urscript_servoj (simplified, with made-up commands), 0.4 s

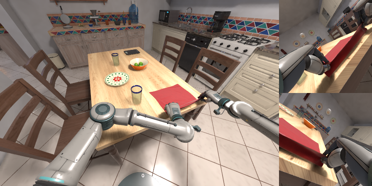R joints 57 96 108 97 -20 -14 -64, 582 -462 46, 52 13 -84, 82 18 54, 0, tips 16 43 123, 21 55 121, 4 50 124, -12 47 119, -28 50 106. L joints 87 -9 79 94 -21 117 -116, 488 -223 43, 53 -4 -85, -85 6 -53, 0, tips 15 -42 123, 21 -56 121, 4 -50 124, -12 -48 120, -27 -50 106. Torso joints 648. Camera 132 -3 539, 73 -3 -69, -4 -100 0
right: servoj([0.9876, 1.6778, 1.8851, 1.6946, -0.3509, -0.2449, -1.1227])
right: rq_move(255)
right: set_thumb([0.016, 0.043, 0.123])
right: set_index([0.021, 0.055, 0.121])
right: set_middle([0.004, 0.050, 0.124])
right: set_ring([-0.012, 0.047, 0.119])
right: set_little([-0.028, 0.050, 0.106])
left: servoj([1.5147, -0.1549, 1.3874, 1.6465, -0.3613, 2.0443, -2.0318])
left: rq_move(255)
left: set_thumb([0.015, -0.042, 0.123])
left: set_index([0.021, -0.056, 0.121])
left: set_middle([0.004, -0.050, 0.124])
left: set_ring([-0.012, -0.048, 0.120])
left: set_little([-0.027, -0.050, 0.106])
set_torso([0.648])

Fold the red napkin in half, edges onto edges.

right: servoj([0.8171, 1.5754, 2.2255, 1.6488, -1.1316, -0.4661, -0.2318])
right: set_thumb([0.016, 0.057, 0.116])
right: set_index([0.021, 0.048, 0.119])
right: set_middle([0.005, 0.044, 0.121])
left: servoj([1.5027, -0.0933, 1.5216, 1.6089, -0.2253, 1.9765, -2.1416])
left: rq_move(253)
left: set_thumb([0.015, -0.045, 0.122])
left: set_index([0.021, -0.050, 0.120])
left: set_middle([0.004, -0.048, 0.123])
left: set_little([-0.028, -0.050, 0.106])
